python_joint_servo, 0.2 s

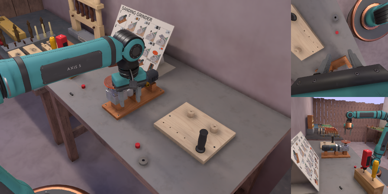R joints -27 -17 112 0 86 -77, 432 188 203, 0 1 -100, -97 -24 0, 53. Base. Camera 341 -538 810, 16 76 -63, 98 -20 0
arm.servo_j([-0.464, -0.305, 1.947, 0.006, 1.495, -1.349])
arm.gripper.move(0.053)
base.move(0.000, 0.000, 0.000)

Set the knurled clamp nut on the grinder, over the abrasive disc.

arm.servo_j([-0.330, -0.322, 2.027, -0.001, 1.439, -1.884])
